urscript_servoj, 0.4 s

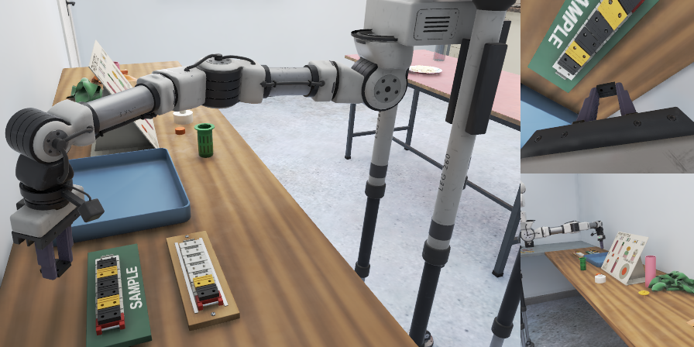R joints 1 95 -96 48 -88 87 -109, 896 256 64, 10 -4 -99, 41 91 0, 31. Torso joints 579. Base. Camera 696 867 501, -19 -87 -44, -98 21 0
servoj([0.0167, 1.6561, -1.6693, 0.8307, -1.5432, 1.5166, -1.9090])
rq_move(182)
set_torso([0.579])
set_base([0.000, 0.000, 0.0000])

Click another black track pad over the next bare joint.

servoj([0.1678, 1.7225, -1.6518, 1.2833, -1.4994, 1.5732, -1.2007])
rq_move(255)
set_base([0.000, 0.000, -0.0001])
